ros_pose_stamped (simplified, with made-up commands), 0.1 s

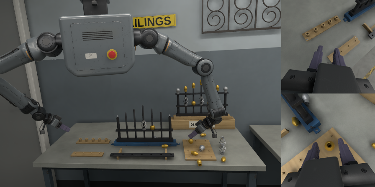R 191 -542 836, 49 50 -71, 72 -70 0, 51. L 277 289 938, 37 -61 -70, -86 -52 0, 29. Base. Camera -1088 -66 1468, 97 -11 -24, -12 -99 -6
right_pose: {position: {x: 0.1911, y: -0.5423, z: 0.8362}, orientation: {x: -0.852, y: -0.360, z: -0.352, w: 0.147}}
right_gripper: {position: 0.0507}
left_pose: {position: {x: 0.2769, y: 0.2893, z: 0.9377}, orientation: {x: 0.802, y: -0.454, z: 0.337, w: 0.192}}
left_gripper: {position: 0.0292}
base: {forward: 0.0000, left: 0.0000, turn_left: 0.000}

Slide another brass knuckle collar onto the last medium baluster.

right_pose: {position: {x: 0.1937, y: -0.5408, z: 0.8292}, orientation: {x: -0.852, y: -0.360, z: -0.351, w: 0.147}}
right_gripper: {position: 0.0577}
left_pose: {position: {x: 0.2771, y: 0.2894, z: 0.9378}, orientation: {x: 0.802, y: -0.453, z: 0.337, w: 0.192}}
base: {forward: -0.0001, left: 0.0000, turn_left: 0.000}
